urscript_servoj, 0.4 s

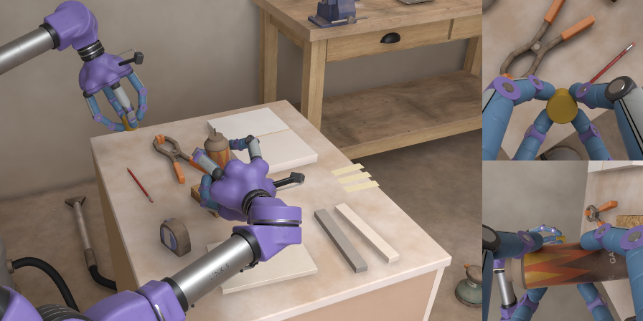R joints 25 30 65 -95 84 -67, 734 -318 994, 53 84 -12, -61 28 -74, 69, tips 0 -45 178, 44 -2 178, -2 43 178, -45 2 178. L joints 62 -12 38 46 -107 111, 810 27 962, 15 -33 -93, -42 -87 24, 31, tips 0 24 179, 26 -1 178, 0 -27 178, -26 0 178. Camera -51 -923 1637, 69 48 -54, 57 -82 -1
servoj([0.4333, 0.5195, 1.1314, -1.6636, 1.4587, -1.1703]) # right
rq_move(165) # right
set_thumb([0.000, -0.045, 0.178]) # right
set_index([0.044, -0.002, 0.178]) # right
set_middle([-0.002, 0.043, 0.178]) # right
set_ring([-0.045, 0.002, 0.178]) # right
servoj([1.0759, -0.2031, 0.6658, 0.8014, -1.8611, 1.9333]) # left
rq_move(214) # left
set_thumb([0.000, 0.024, 0.179]) # left
set_index([0.026, -0.001, 0.178]) # left
set_middle([0.000, -0.027, 0.178]) # left
set_ring([-0.026, 0.000, 0.178]) # left

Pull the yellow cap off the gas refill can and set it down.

servoj([0.3178, 0.6897, 1.1453, -1.4537, 1.4071, -1.1701]) # right
rq_move(184) # right
set_thumb([0.000, -0.037, 0.176]) # right
set_index([0.033, 0.008, 0.174]) # right
set_middle([0.008, 0.032, 0.174]) # right
set_ring([-0.032, -0.008, 0.174]) # right
servoj([1.0341, -0.1229, 0.5706, 0.7442, -1.6644, 1.8835]) # left
rq_move(234) # left
set_thumb([0.000, 0.002, 0.166]) # left
set_index([-0.004, 0.001, 0.160]) # left
set_middle([-0.001, 0.005, 0.160]) # left
set_ring([0.004, -0.001, 0.160]) # left
